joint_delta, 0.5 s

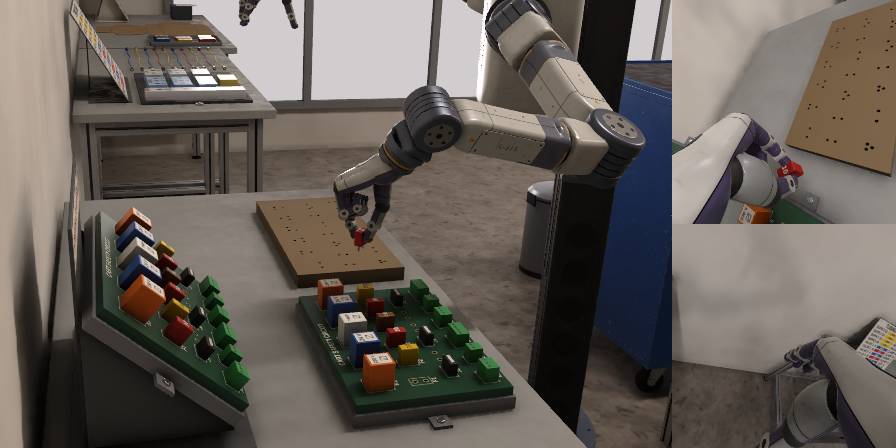R joints 114 27 -98 92 -102 77 -112, 614 -64 327, 0 0 -100, 100 0 0, 96, tips 15 -12 123, 21 106 124, 4 106 125, -13 107 122, -28 104 102. L joints -46 52 65 94 93 -78 -48, 292 631 105, 0 -1 -100, -95 31 -1, 1, tips 15 -36 124, 16 -59 125, 7 -45 63, -10 -42 56, -22 -41 51. Torso joints 727. Base. Camera 149 1815 554, 14 -93 -35, -99 -17 4

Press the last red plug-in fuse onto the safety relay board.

R500500500501499500501500 L506453553493285576819499t501485495i502514495m500500500r500498499l500499500 B500500500
